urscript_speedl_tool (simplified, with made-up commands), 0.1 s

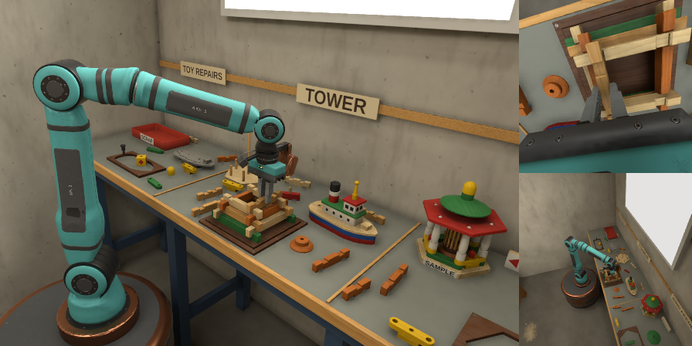R 35 526 1032, -1 100 0, -72 0 70, 15. Base. Camera 636, 1 40 92, 100 -4 0

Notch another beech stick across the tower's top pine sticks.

speedl(in_tool([0.000, 0.000, 0.000, 0.00, 0.00, 0.00]), a=5)
rq_move(195)
set_base([0.000, 0.000, 0.00])
